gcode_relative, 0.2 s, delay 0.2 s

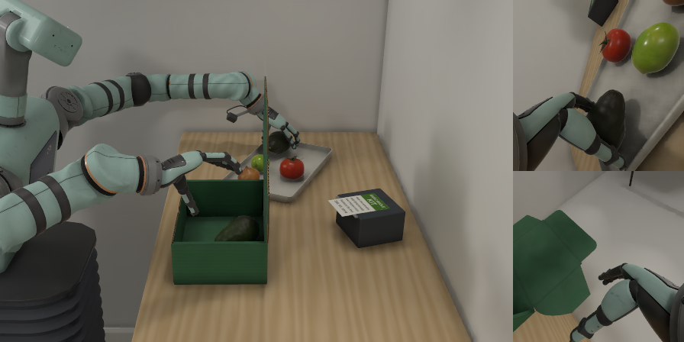R 502 -241 1120, 58 27 -76, 69 33 65, 81, tips 13 -10 103, 18 89 104, 3 90 105. L 641 485 896, 16 28 -94, -90 43 -3, 81, tips 13 8 104, 18 -86 105, 3 -87 105. Base. Camera 571 -1232 1627, 0 90 -43, 100 0 0

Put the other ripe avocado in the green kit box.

T2 G91 G1 X0.0 Y0.0 Z0.0 A0.0 B0.0 C0.0 S65.2
T2 M100 (thumb) 0.2 -2.2 0.1
T2 M100 (index) -0.1 3.7 -0.1
T2 M100 (middle) 0.1 4.0 0.0
